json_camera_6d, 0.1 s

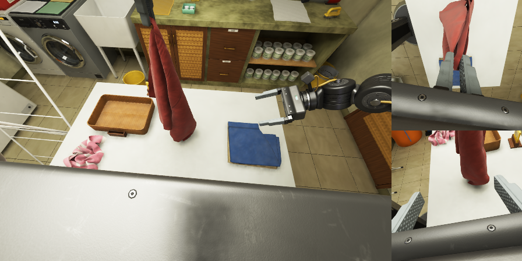R 234 -77 516, -89 15 43, 8 -88 46, 107. L -119 -281 357, 0 47 88, 38 -82 43, 11. Base. Head 5 62. Camera 816, 0 -47 -88
{"right": {"position": [0.234, -0.077, 0.516], "rotation": [-0.451, -0.448, -0.772, 0.080, -0.882, 0.465], "gripper": 0.107}, "left": {"position": [-0.119, -0.281, 0.357], "rotation": [-0.925, -0.336, 0.178, 0.380, -0.818, 0.432], "gripper": 0.011}, "base": [0.000, 0.000, 0.000], "head": [0.086, 1.083]}

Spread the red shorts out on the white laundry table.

{"right": {"position": [0.234, -0.080, 0.513], "rotation": [-0.428, -0.454, -0.781, 0.080, -0.880, 0.467], "gripper": 0.107}, "left": {"position": [-0.118, -0.284, 0.349], "rotation": [-0.851, -0.463, 0.247, 0.525, -0.753, 0.397], "gripper": 0.005}, "base": [0.000, 0.000, 0.000], "head": [0.084, 1.083]}
